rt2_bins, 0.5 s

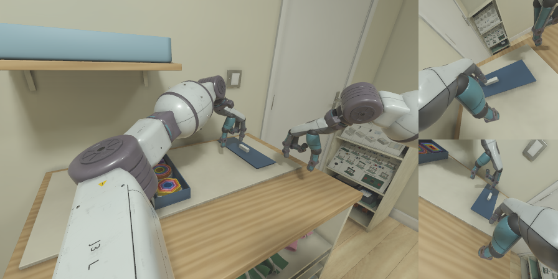R 620 -352 970, -1 -1 -100, 100 3 -1, 51, tips 21 9 153, 21 107 155, 9 54 93. L 860 -235 964, -2 1 -100, -23 97 1, 60, tips 22 -3 154, 21 -113 155, 9 -54 93. Base. Camera 253 195 1288, 81 -42 -40, -45 -89 4

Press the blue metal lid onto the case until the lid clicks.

0 128 128 128 128 128 128 146 128 128 128 128 128 128 128 128 128 133 80 118 129 128 96 125 128 128 128 128 128 128 128 128 128 128 128 128
